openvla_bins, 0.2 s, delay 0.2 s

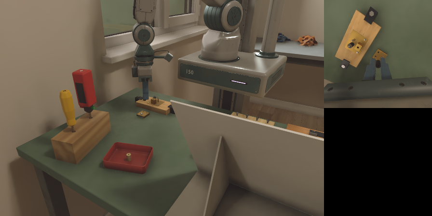R -61 -48 868, 1 89 45, 9 45 -89, 11. Base. Camera 426, -1 -90 -45

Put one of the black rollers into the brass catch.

128 128 128 128 128 128 17 102 128 128
